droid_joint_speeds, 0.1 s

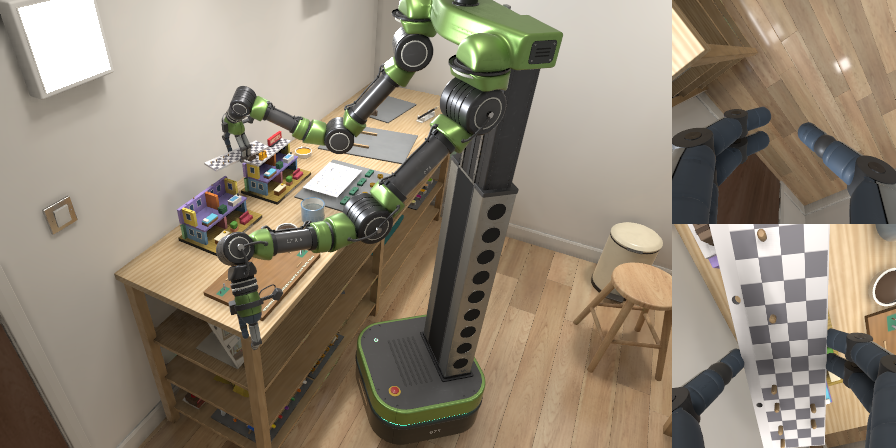R joints 13 30 87 -25 -86 -143, 655 -400 1093, 0 0 -100, -57 82 0, 64, tips 0 -40 145, 12 41 147, -12 41 147. L joints 14 42 58 -40 -96 -98, 675 441 1042, 0 0 -100, -19 98 0, 23, tips 0 21 146, 12 -20 147, -12 -20 146. Torso joints 759. Base. Camera 665 1294 2000, -18 -78 -59, -98 21 1

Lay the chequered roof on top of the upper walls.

[0.00, 0.00, 0.00, 0.00, 0.00, 0.00, 0.61, 0.000, 0.000, 0.000, 0.000, 0.000, 0.000, 0.000, 0.000, 0.000, 0.00, 0.00, 0.00, 0.00, 0.00, 0.00, 0.82, 0.000, 0.000, 0.000, 0.000, 0.000, 0.000, 0.000, 0.000, 0.000, 0.000, 0.000, 0.020, 0.22]
